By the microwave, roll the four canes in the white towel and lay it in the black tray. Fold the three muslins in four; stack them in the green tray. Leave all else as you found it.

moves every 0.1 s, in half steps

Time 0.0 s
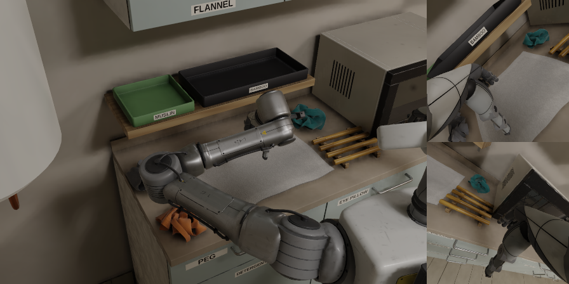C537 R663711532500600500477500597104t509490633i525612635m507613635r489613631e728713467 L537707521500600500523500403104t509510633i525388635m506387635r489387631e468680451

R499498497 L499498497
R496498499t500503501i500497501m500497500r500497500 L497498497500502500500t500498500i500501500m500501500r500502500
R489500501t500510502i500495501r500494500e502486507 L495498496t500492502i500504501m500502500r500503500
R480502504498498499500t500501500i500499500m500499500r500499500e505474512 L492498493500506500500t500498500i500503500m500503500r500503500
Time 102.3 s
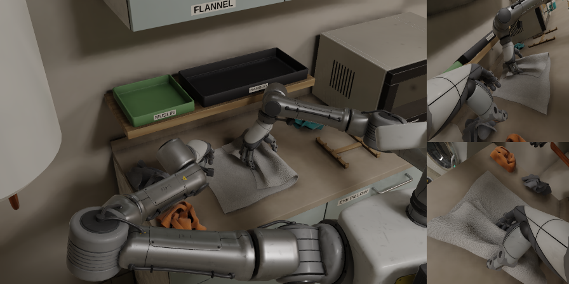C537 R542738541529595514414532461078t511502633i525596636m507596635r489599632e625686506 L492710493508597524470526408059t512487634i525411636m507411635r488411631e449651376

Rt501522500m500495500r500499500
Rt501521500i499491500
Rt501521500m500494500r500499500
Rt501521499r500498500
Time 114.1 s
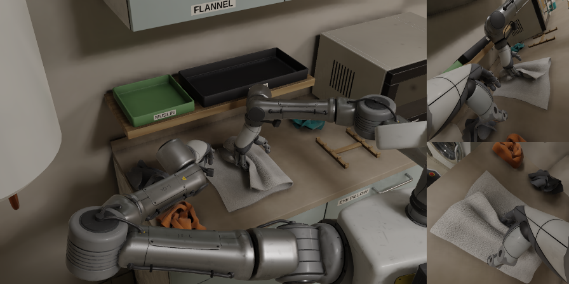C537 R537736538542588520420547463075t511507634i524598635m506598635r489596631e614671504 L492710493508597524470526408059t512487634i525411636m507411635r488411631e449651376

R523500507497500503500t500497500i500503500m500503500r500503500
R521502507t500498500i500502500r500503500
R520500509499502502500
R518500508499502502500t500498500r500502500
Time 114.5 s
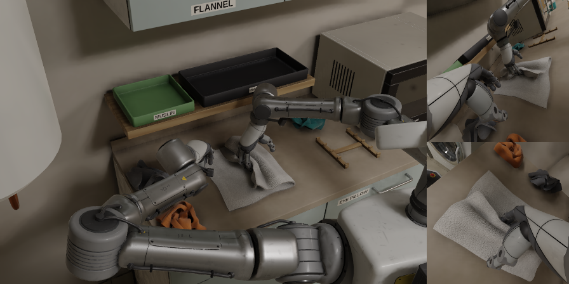C537 R540736539540590519419544462083t511504634i525603635m506603635r489601631e619671506 L492710493508597524470526408059t512487634i525411636m507411635r488411631e449651376

R517500505499500502500
R514500502499500502500i501499500m500499500
R512500502i501498500m500498500r500499501
R508500501i500497500
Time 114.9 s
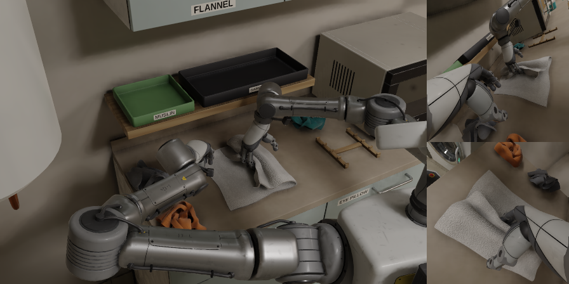C537 R543737541539590518418543462085t511502634i525602635m506603635r489602631e622672507 L492710493508597524470526408059t512487634i525411636m507411635r488411631e449651376

R506500500500500500500m500497501
Ri500498500r500498500
Rm500497501
hold
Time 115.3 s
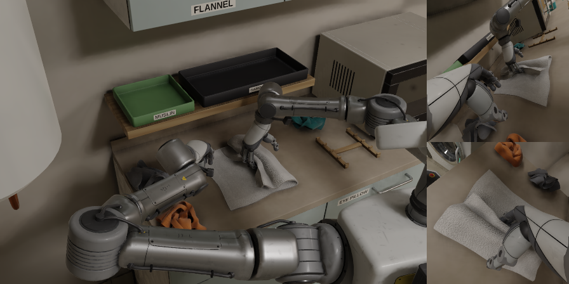C537 R543737541538590518418543462082t511502634i525600635m506601636r489601632e622672507 L492710493508597524470526408059t512487634i525411636m507411635r488411631e449651376

hold
hold
L506500502500502500500t500499500i500501500m500501500r500501500
Rm500499500 L506504506497504501500t500495500i500502500r500504500
L510508514496506501500t501482497i499509499m500505499
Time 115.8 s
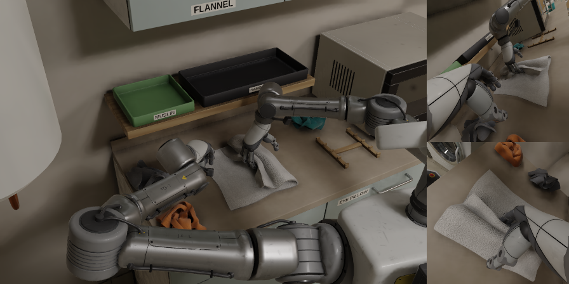C537 R543737541539590518418543462082t511502634i525600635m506600636r489600632e622672507 L492710493508597524469525408058t513486634i525412636m507412635r488412631e448652377

L514510521495508503500t500498500i500502500m500503500r500502500
Rm500499499 L518516529494512504500t500499500i500504500m500505500r500504500
L519520533492514504500t500497500i500503500m500502500r500505500
L522524536491516503500t501481496i499511498m500505499r500505500
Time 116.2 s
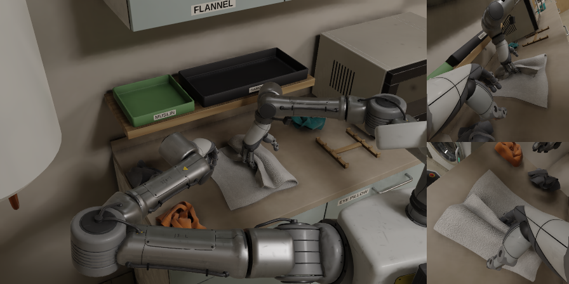C537 R543737541539590518418543462082t511502634i525600635m506600635r489600632e622672507 L495713498508598519463521410047t514480634i525417635m507416635r489416631e446661386

L523524541490518505500t500499500i500502500m500502500r500501500
L524528543489518507500t499503501i500502501m500504501r500503500
L526528544491518508500t499507502i501501501m500504501r500505500
Rm500499501 L526530542492518506500t500500501m500505500
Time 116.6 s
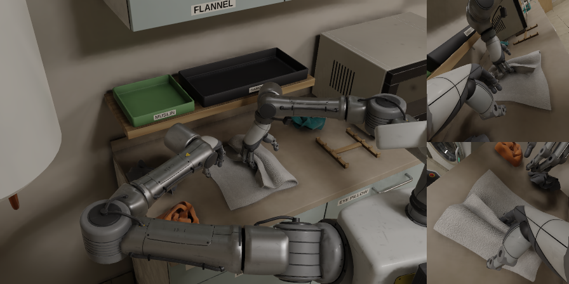C537 R543737541539590518418543462082t511502634i525600635m506600635r489600632e622672507 L499720507506599511451512414038t514475634i525422636m507420635r489420631e446671402

L526530542492516506500t500494499i500504499m500502499r500505500
L525530540492516506500t502481495i499510497m500505498
L524532537494516506500t500498500i500502500m500503500
L520530529494512506500t500501501i500502501m500504501r500503500
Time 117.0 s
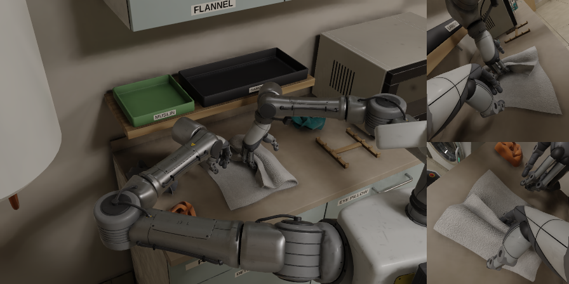C537 R543737541539590518418543462082t511502634i525600635m507600636r489600632e622672507 L504727516503600503439504421019t517463632i524431634m507426634r489426631e449679416

L517528524496510505500t499505503i500500502m500503501r500505500
Rm501500500 L513526517499508504500t500500501i500503500m500504500
L511526512499504504500t500494498i500504499m500502499
L506524506499502502500t501483495i499509497m500505498
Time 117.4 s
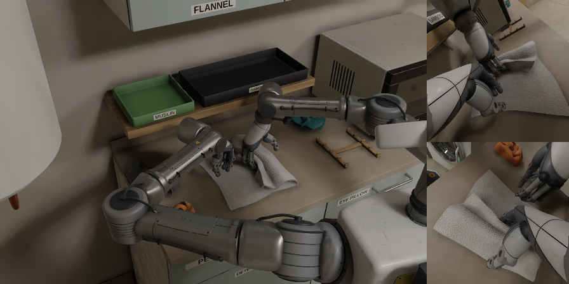C537 R543737541539590518418543462082t511502634i525600635m507600635r489600632e622672507 L506734520500600500434500425020t516467634i525431635m507430635r489430631e452683423

Rm499500500 L508524502t500501500i500499500m500499500
L504526499t500497500i500501500m500501500
L503526499t500493498i500503499m500503500
Rm500499500 L503526499t501486496i499507498
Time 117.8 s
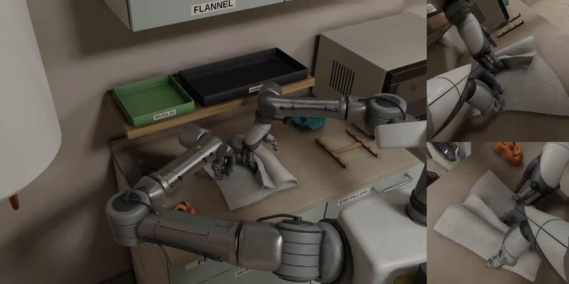C537 R543737541539590518418543462082t511502634i525600635m506600635r489600632e622672507 L507739521500600500434500425011t517460632i524435634m507431634r489431631e453686423

L504522499t499508502i500497501m500500501
L504516499
L504508499
L501504496i501497501
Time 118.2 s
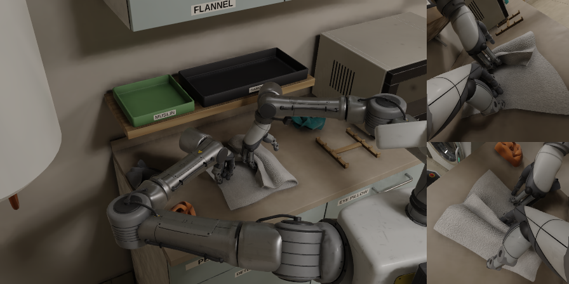C537 R543737541539590518418543462082t511502634i525600635m507600635r489600632e622672507 L507743521500600500434500425014t516464633i524434634m507433635r489431631e453688423

L499504496t499504501i501497501m500498501
L496502494t499505501i501496501m500497501
L492502493i501496501
L488504490t499506501
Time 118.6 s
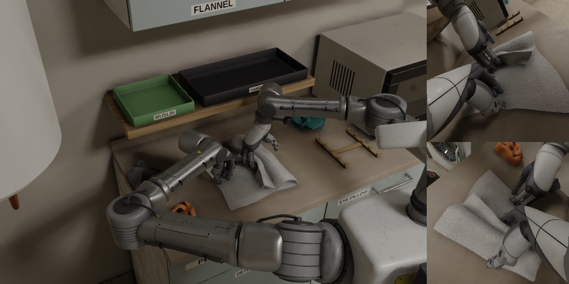C537 R544737541539590518418543462082t511502634i525600635m507600635r489600632e622672507 L506743521500600501434501425018t516465634i525432635m507431635r489431631e453688423

L487504489t499506501
L485504489i500499501
L483504488
L481504488t499505501
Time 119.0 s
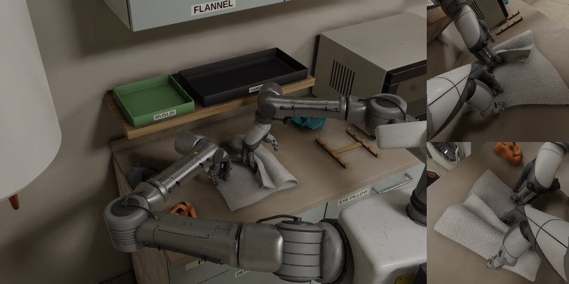C537 R544737541539590518418543462082t511502634i525600635m507600635r489600632e622672507 L504743519501600501434501425021t516467634i525430636m507429636r489431631e452687420

L479504487m500502500
L479504487i499501500
L479504487t500499500i499503499m499504500
L479506487t501497500i499504499
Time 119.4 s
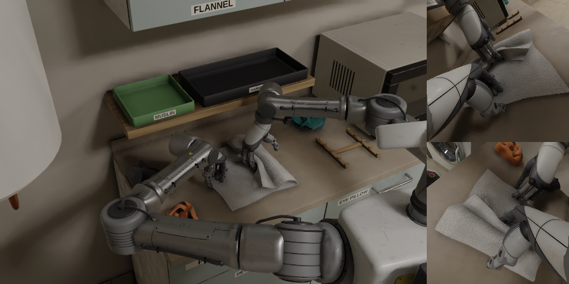C537 R544737541539590518418543462082t511502634i525600635m507600635r489600632e622672507 L500743518501600501434501425027t515471635i525427637m507428636r489431631e451686417

L479506487t501496499i499505498m499505499
L481504488
L483504488i499505499
Rm499499499 L485504489i500504499m500504499
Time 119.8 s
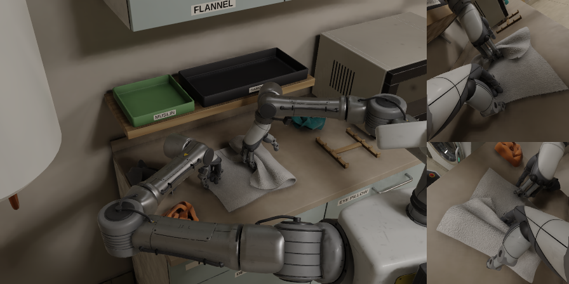C537 R543737541539590518418543462082t511502634i525600635m507600635r489600632e622672507 L496743516501600501434501425021t516467634i524431635m506430636r489431631e450685415

L488504490
L492504491m500505498
Rm500498500r500500499 L494504494
Li500502500
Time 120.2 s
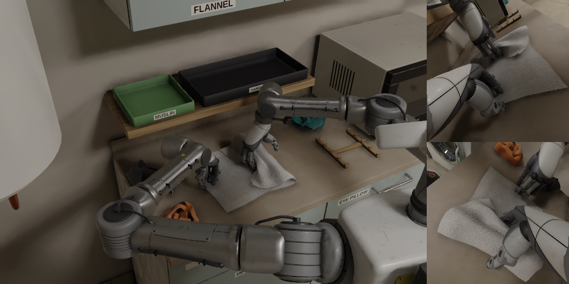C537 R544737541539590518418543462082t511502634i525600635m506600634r489600631e622672507 L494743515501600501434501425019t516467634i525433635m506431635r489431631e449684414

Rm500499501 Lm501504499
Li500501500
Rr500500501
hold
Ri500499500m501499500r500498501 L499502496t500502500i500498500m499500499r500498500
R499496496t500505500i499496500m501498500r500495500 L501496498499500502500m499499500
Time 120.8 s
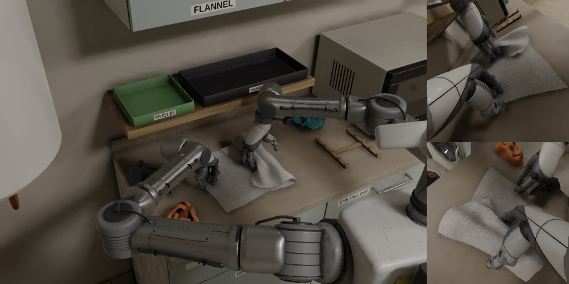C537 R544737541539590518418543462082t511502634i525600635m506600635r489600632e622672507 L494743515501600501434501425019t516468634i525432635m507433635r489430631e449684414

R497492495t500500499i500498500m500499500r500500499 L500488500501500504500t500503500i499496500m499497500r500497500
R494490492t500501500i500498500r500498500 L501480503503500505500m500496500
R492486491t500506500i500495500m500497500r500496500 L503474505503500505500t500502500i500496500m500495500r500498500
R491484489t500502500i500499500r500498500 L502476507504500506500t500502500r500498500
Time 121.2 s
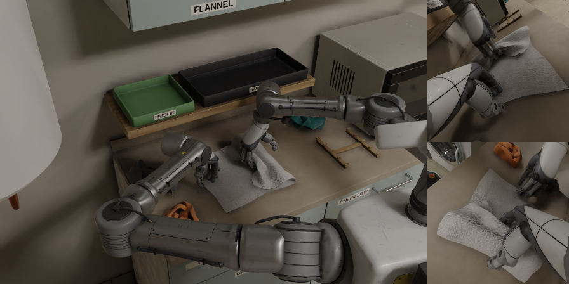C537 R542735540539590518418543462077t511505634i525596635m506598635r489597631e621671506 L494740516498600502434500425026t515470634i524428635m506429634r489427631e449683414

R490482486t500505500i500497500m500498500r500497500 L499482510504500506500t499503500i501497500m500497501r500497500
R490480484499500502500t500500501i500500501m500498500r499500500 L500492513505500504500m500498501
R492476480498502506500t500502500i500497500m500497500r500498500 L499496516507500504500t500503500i500498500m500497500r500498500
R494472473496504507500t500502500m500499500r500496500 L500498521508502507500m500498500
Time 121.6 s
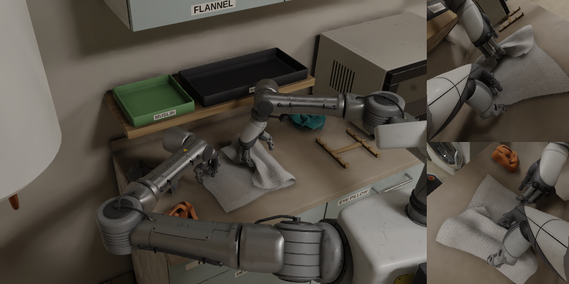C537 R540732538538591518418542462071t512508634i525594636m506596635r488595631e620669506 L493738518495600505434500425031t515473634i525425635m506426635r489425631e450683415

R496470467495504509500t500507500i500496500m500499500r500495500 L500498525510504507500t500502500i500498500m500498500r500498500e507506519
R495470463494506511500t500499500i500499500m500498500r500498500 L501498530510504507500
R495472463494506513500t500502500i500497500m500495500r500498500e523492507 L498498533512504508500t500502500i500498500m500498500r500498500
R493480462494506513500t500501500m500495500e519492506 L497498535512506508500
